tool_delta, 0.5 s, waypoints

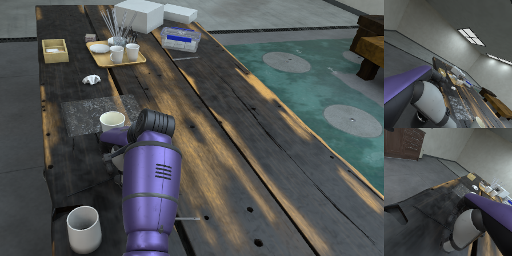R -176 793 776, -7 100 -3, -60 -2 80, 11, tips 29 56 196, 30 109 198, 11 76 130, -17 70 116, -37 69 104. L -676 499 747, 85 31 42, 43 5 -90, 168, tips 26 18 216, 37 -182 218, 7 -183 219, -22 -184 213, -49 -181 180. Camera 803, 6 59 81, 99 -11 0

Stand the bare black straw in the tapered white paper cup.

R499499509500500500499t500500500i500499500m500500500r500500500l500500500 L500500500500500500500
